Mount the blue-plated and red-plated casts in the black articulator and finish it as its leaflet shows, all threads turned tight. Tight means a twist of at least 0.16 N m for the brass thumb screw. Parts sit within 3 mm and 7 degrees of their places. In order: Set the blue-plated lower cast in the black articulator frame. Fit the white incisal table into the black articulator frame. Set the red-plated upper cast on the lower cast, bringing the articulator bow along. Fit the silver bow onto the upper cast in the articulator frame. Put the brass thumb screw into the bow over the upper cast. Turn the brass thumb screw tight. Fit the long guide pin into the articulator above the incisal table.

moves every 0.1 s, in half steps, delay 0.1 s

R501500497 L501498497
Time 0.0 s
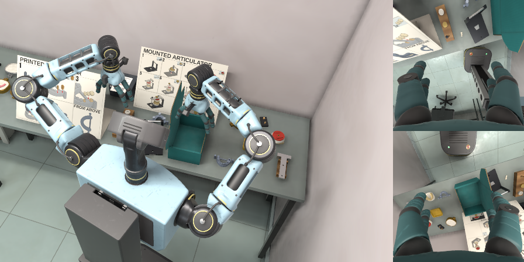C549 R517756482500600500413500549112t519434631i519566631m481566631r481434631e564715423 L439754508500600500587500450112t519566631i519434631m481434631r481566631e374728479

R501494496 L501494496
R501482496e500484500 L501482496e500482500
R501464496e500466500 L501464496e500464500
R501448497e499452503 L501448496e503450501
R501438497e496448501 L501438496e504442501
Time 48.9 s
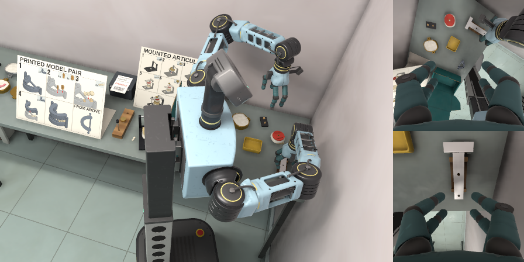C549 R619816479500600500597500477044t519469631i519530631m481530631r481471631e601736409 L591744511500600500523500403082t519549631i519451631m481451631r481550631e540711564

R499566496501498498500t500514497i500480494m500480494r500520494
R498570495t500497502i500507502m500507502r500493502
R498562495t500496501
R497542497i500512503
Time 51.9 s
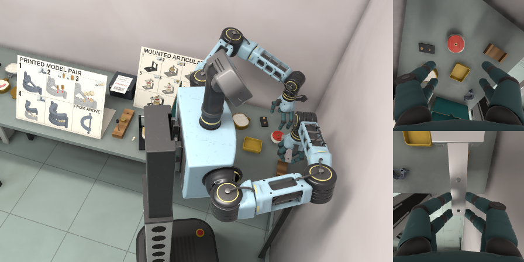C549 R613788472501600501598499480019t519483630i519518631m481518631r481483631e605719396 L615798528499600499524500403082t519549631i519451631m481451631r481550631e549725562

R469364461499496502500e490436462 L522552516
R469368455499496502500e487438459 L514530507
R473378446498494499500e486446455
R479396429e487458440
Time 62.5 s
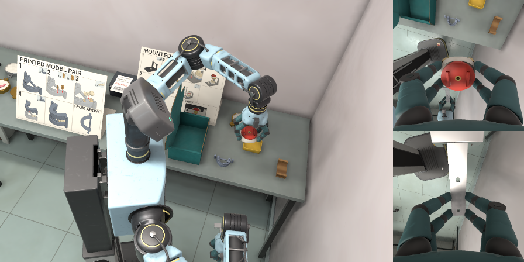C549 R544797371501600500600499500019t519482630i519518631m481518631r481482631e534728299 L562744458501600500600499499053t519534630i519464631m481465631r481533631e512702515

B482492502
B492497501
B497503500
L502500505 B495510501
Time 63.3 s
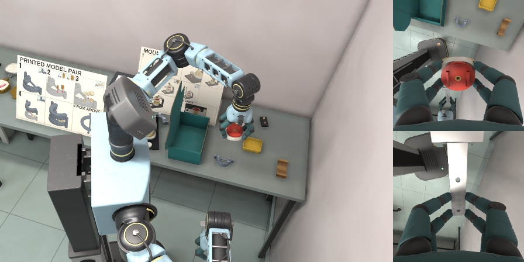C549 R532797376501600500600499501019t519482630i519518631m481518631r481482631e522728300 L549744463501600500600499500053t519534630i519464631m481465631r481533631e496702516

Li501534490m501534490r501468490 B472541506
Li501534490m501534490r501468490 B469545506
Li501534490m501534490r501468490 B467549507
Li501534490m501534490r501468490 B465552508
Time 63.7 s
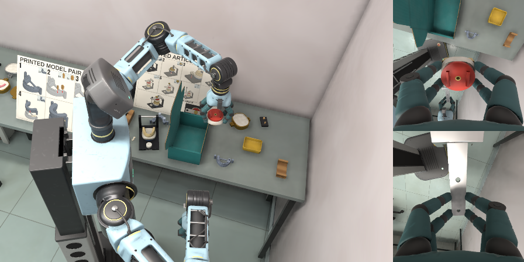C549 R517797393501600500600499503019t519482630i519518631m481518631r481482631e509728316 L532744481500600500600500502053t519534630i519464631m481465631r481533631e479702532

Li501534490m501534490r501468490 B463555509
Li501534490m501534490r501467490 B461557509
Li501534490m501534489r501467489 B461558509
Li501534490m501534489r501468489 B461557508
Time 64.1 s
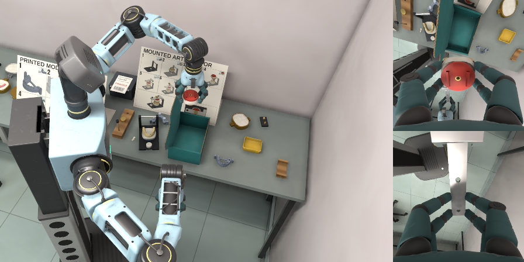C549 R496797416501600500600499506019t519482630i519518631m481518631r481482631e491728338 L509744504501600500600499505053t519534630i519464631m481465631r481533631e456702553

Li501534490m501534489r501468489 B462557508
Li501534490m501534490r501468490 B463555508
Li501534490m501534490r501468490 B464553508
Li501534490m501534489r501468489 B466549508
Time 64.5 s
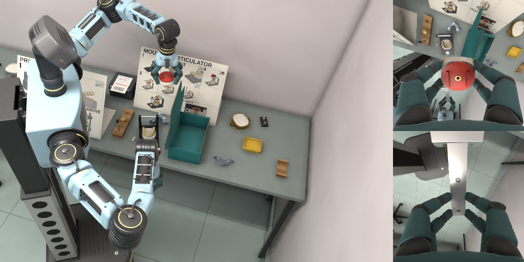C549 R477797436501600500600499508019t519482630i519518631m481518631r481482631e471728361 L488744524501600500600499507053t519534630i519464631m481465631r481533631e431702574

Rt500520492m500464477 Li501534490m501534489r501468489 B469546507
Li501534490m501534489r501468489 B472541506
Li501534490m501534489r501468489 B476536505
Li501534490m501534489r501468489 B480530505
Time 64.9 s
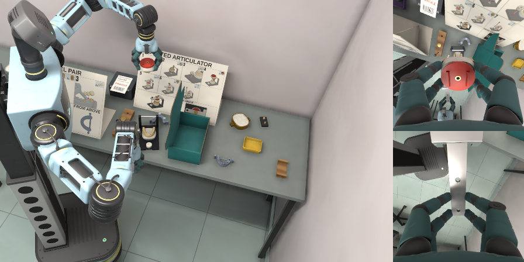C549 R457797456501600500599499510019t519482630i519517630m481517630r481482631e454728379 L465744545501600500600499509053t519534630i519464631m481465631r481533631e409702591

Li501534490m501534489r501468489 B484524504
Li501534490m501534489r501468489 B488518503
Li501534490m501534489r501468489 B492511502
Li501534490m501534489r501468489
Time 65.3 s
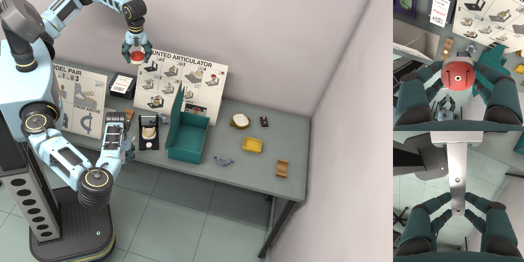C549 R448797465501600500599499511019t519482630i519517630m481517630r481482631e445728388 L456744553501600500599499510053t519534630i519464631m481465631r481533631e398702600

Li501534490m501534489r501468489
Li501534490m501534489r501468489
Li501534490m501534489r501468489
Li501534490m501534489r501468489
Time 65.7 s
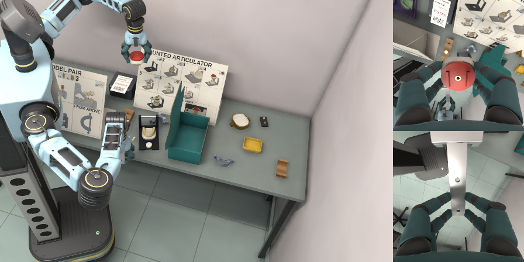C549 R448797464501600500599499511019t519482630i519517630m481517630r481482631e444728389 L456744553501600500599499510053t519534630i519464631m481465631r481533631e397702601

Li501534490m501534489r501468489
Li501534490m501534489r501468489
Li501534490m501534489r501468489
Li501534490m501534489r501468489
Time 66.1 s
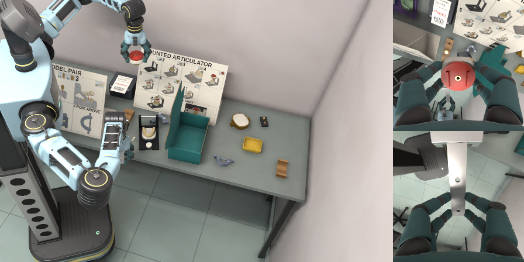C549 R448797465501600500599499511019t519482630i519517630m481517630r481482631e444728389 L455744553501600500599499511053t519534630i519464631m481465631r481533631e396702601

Li501534490m501534489r501468489
Li501534490m501534489r501468489
Rt500522491i500465479m500465478 Li501534490m501534489r501467489
Li501534490m501534489r501467489
L498506495i501534490m501534489r501468489
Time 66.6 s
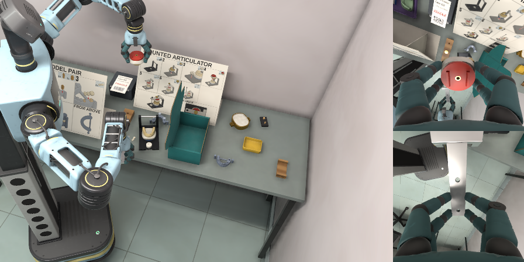C549 R448797464501600500599499511019t519482630i519517630m481517630r481482631e444728389 L455744553501600500599499510053t519534630i519464631m481465631r481533631e396702601

L502518488i501534490m501534489r501468489
L506538476i501534490m501534489r501468489
L512554465i501534490m501534489r501467489
L518576450i501534490m501534489r501467489
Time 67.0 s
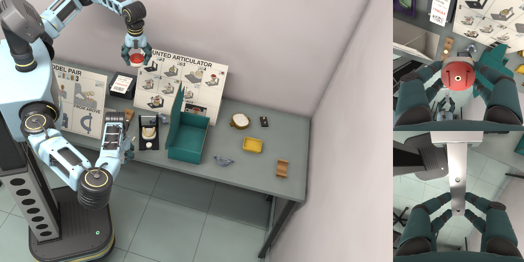C549 R448797465501600500599499511019t519482630i519517630m481517630r481482631e444728389 L456746552501600500599499510053t519534630i519464631m481465631r481533631e398703600

L521592441i501534490m501534489r501467489
L523606433i501534490m501534489r501467489
L523610428i501534490m501534489r501467489
L524614426i501534490m501534489r501467489
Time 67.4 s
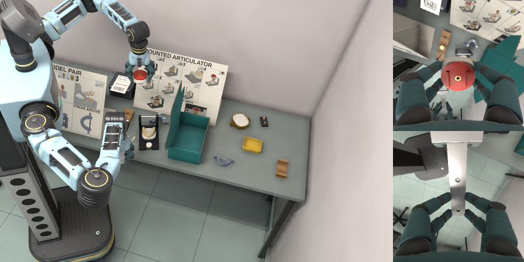C549 R448797464501600500599499511019t519482630i519517630m481517630r481482631e444728389 L460763541500600501599500511053t519534630i519464631m481465631r481533631e406708596

L524614426i501534490m501534489r501467489e554540445
L522612430i501534490m501534489r501467489
L523606433i501534490m501534489r501467489
L520592442i501534490m501534489r501467489
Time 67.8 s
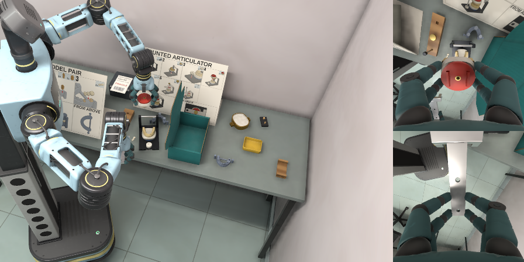C549 R448797464501600500599499511019t519482630i519517630m481517630r481482631e444728389 L465784528500600500599500511053t519534630i519464631m481465631r481533631e416715586

L515576451i501534490m501534489r501467489
L509554466i501534490m501534489r501467489
L505534478i501534490m501534489r501467489
L501516489i501534490m501534489r501467489
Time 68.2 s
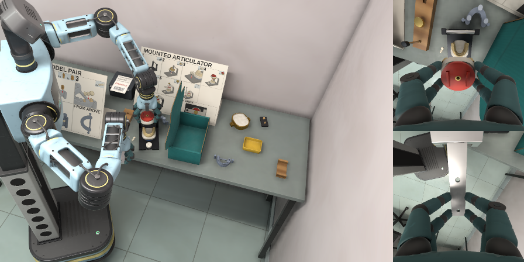C549 R448797464501600500599499511019t519482630i519517630m481517630r481482631e444728389 L468799519500600500599500511053t519534630i519464631m481465631r481533631e422723577

Li501534490m501534489r501467489
Li501534490m501534489r501467489
Li501534490m501534489r501467489
Li501534490m501534489r501467489
Li501534490m501534489r501467489
Li501534490m501534489r501467489
L498498504i501534490m501534489r501467489
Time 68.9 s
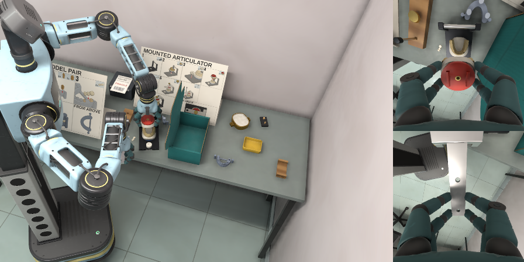C549 R448797464501600500599499511019t519482630i519517630m481517630r481482631e444728389 L469801517501600500599499511053t519534630i519464631m481465631r481533631e423724575

Li501534490m501534489r501467489
Li501534490m501534489r501467489
Li501534490m501534489r501467489
Li501534490m501534490r501467489
Li501534490m501534490r501467489
Li501534490m501534490r501467489
L497502505i501534490m501534489r501467489
L496508512t500480497i501534490m501534489r501467489
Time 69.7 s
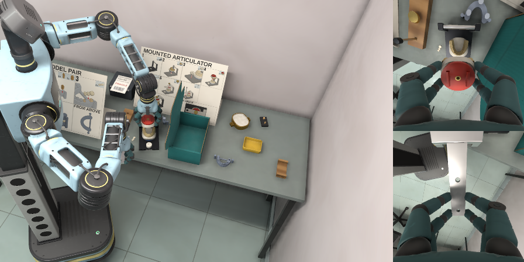C549 R448797464501600500599499511019t519482630i519517630m481517630r481482631e444728389 L469801518501600500599499511053t519534630i519464631m481465631r481533631e423724576

L496522520500502500500i501534490m501534489r501467489
L496538532i501534490m501534489r501467489
L495550534498502499500t499480496i501534490m501534489r501467489
L497556528498502499500i501534490m501534489r501467489
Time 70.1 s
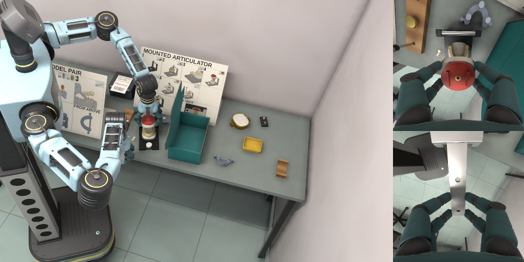C549 R448797464501600500599499511019t519482630i519517630m481517630r481482631e444728389 L469806521500600500600500510053t519534631i519464631m481465631r481533631e422726577

L495554518i501534490m501534489r501467489
L496544507i501534490m501534489r501467489
L496534503i501534490m501534489r501467489
L497524501i501534490m501534489r501467489
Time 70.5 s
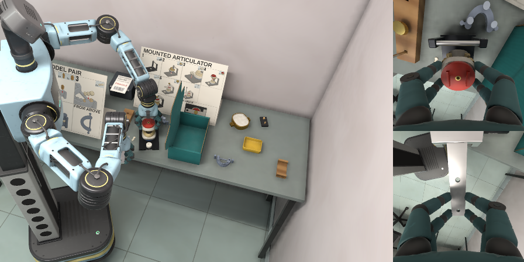C549 R448797464501600500599499511019t519482630i519517630m481517630r481482631e444728389 L469816524501600499600500509053t519534631i519464631m481465631r481533631e422731579

L497516501i501534490m501534489r501467489
L497510501i501534490m501534489r501467489
Li501534490m501534489r501467489
Li501534490m501534489r501467489
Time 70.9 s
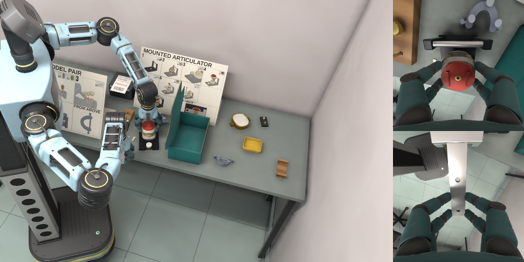C549 R448797464501600500599499511019t519482630i519517630m481517630r481482631e444728389 L469819524501600499600499509053t519534631i519464631m481465631r481533631e422733578

Li501534490m501534489r501467489
Li501534490m501534489r501467489
Li501534490m501534489r501467489
Li501534490m501534489r501467489
L497500501t500490499i501518497m501518497r501483497
Lt500500499i500501500m500501500r500501500
L497498501t500502500i500498500m500498500r500502500
Lt500504500i500496500m500496500r500504500
Lt500509500i500491500m500491500r500509500
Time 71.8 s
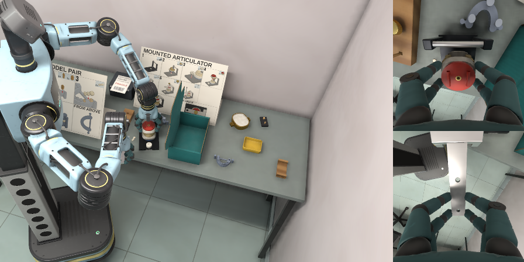C549 R448797464501600500599499511019t519482630i519517630m481517630r481482631e444728389 L469819524501600499600499509057t519536631i519463631m481464631r481536631e422733578

Lt500509500i500490500m500490500r500510500
Lt500506500i500495500m500494500r500507500
Lt500501500i500499500m500498500r500502500
hold
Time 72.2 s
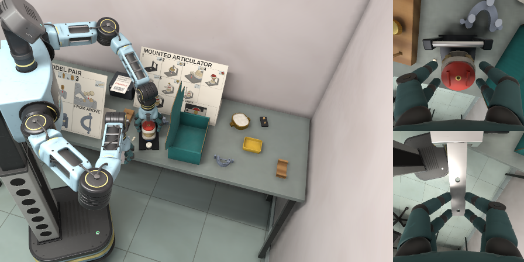C549 R448797464501600500599499511019t519482630i519517630m481517630r481482631e444728389 L469819524501600499600499509072t519544631i519455631m481456631r481543631e422733578

L497498501
L497496501
L497492501
R499498506 L497482501
R502500517 L497468501
R511502535 L498454508
